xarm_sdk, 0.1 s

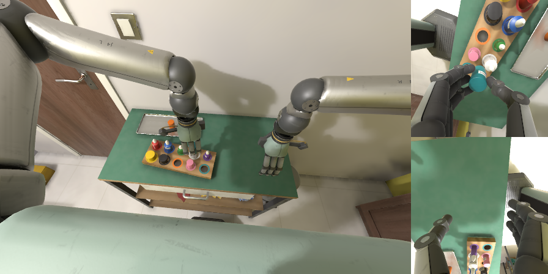R 415 -206 941, -1 0 -100, -100 0 1, 105, tips 0 -62 145, 23 60 147, 0 60 147, -23 60 147. L 428 86 974, -1 -1 -100, 97 25 -1, 28, tips 0 21 144, 23 -17 145, 0 -24 147, -23 -17 145. Base. Head 5 56. Camera 126 5 1492, 55 5 -83, 9 -100 0
right.set_servo_cartesian([414.8, -205.7, 941.2, 179.1, -0.1, -89.9])
right.set_gripper_position(707)
right.move_thumb(0.0, -62.2, 145.3)
right.move_index(23.0, 60.2, 146.8)
right.move_middle(0.0, 60.4, 147.0)
right.move_ring(-23.0, 60.5, 146.9)
left.set_servo_cartesian([428.1, 86.1, 974.3, -179.5, 0.7, 104.2])
left.set_gripper_position(186)
left.move_thumb(0.0, 21.1, 144.3)
left.move_index(23.0, -16.8, 145.4)
left.move_middle(0.0, -24.1, 147.2)
left.move_ring(-23.0, -16.8, 145.4)
base.move(0.0, 0.0, 0.0)
head.move(5.1, 56.0)

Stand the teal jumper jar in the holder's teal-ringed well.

right.set_servo_cartesian([414.8, -205.5, 941.2, 179.1, 0.0, -89.9])
right.set_gripper_position(712)
right.move_thumb(0.0, -61.9, 145.2)
right.move_index(23.0, 60.0, 146.7)
right.move_middle(0.0, 60.1, 146.9)
right.move_ring(-23.0, 60.2, 146.8)
left.set_servo_cartesian([411.9, 65.9, 968.6, -179.3, 0.8, 104.2])
left.set_gripper_position(86)
left.move_thumb(0.0, 15.9, 142.4)
left.move_index(23.0, -16.7, 145.5)
left.move_middle(0.0, -13.3, 144.2)
left.move_ring(-23.0, -17.5, 145.5)
base.move(0.1, 0.0, 0.0)
